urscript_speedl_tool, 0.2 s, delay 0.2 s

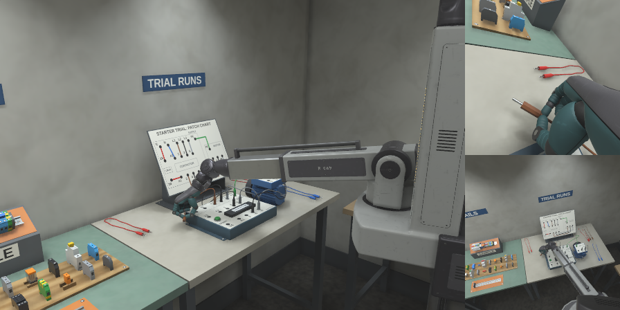R -198 630 1365, 2 98 -17, -100 1 -6, 0, tips 18 41 103, 19 54 103, 7 33 76, -8 30 69, -17 31 61. Base. Camera 667, 0 26 97, 100 1 0

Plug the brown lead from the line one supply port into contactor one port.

speedl(in_tool([-0.098, -0.155, -0.077, 0.29, -0.91, 0.71]), a=5)
rq_move(255)
set_thumb([0.001, 0.005, -0.003])
set_index([0.000, 0.000, 0.000])
set_middle([0.000, 0.000, -0.006])
set_ring([0.000, 0.000, 0.000])
set_little([0.000, 0.000, 0.000])
set_base([0.000, 0.000, 0.00])
